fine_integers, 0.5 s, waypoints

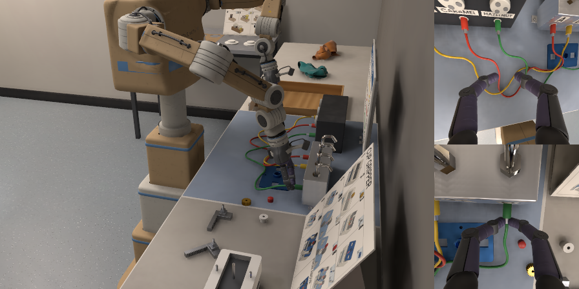R 504 -275 905, 31 1 -95, 1 -100 -1, 3, tips 0 -10 143, 0 9 144. L 393 100 994, 31 -20 -93, 0 -98 22, 28, tips 0 22 146, 0 -22 147. Base. Camera 646 -1442 1647, -28 84 -46, 95 30 -2
50372,-27476,90519,-30945,-206,-4984,254,0,-979,14333,0,935,14369,39253,9953,99450,28898,564,4622,2767,0,2244,14618,0,-2183,14655,0,0,0

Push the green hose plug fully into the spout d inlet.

50322,-27467,90521,-30937,-206,-4974,2101,0,-2102,14652,0,2001,14693,39215,9958,99478,28894,561,4641,2806,0,2253,14617,0,-2248,14650,0,0,0
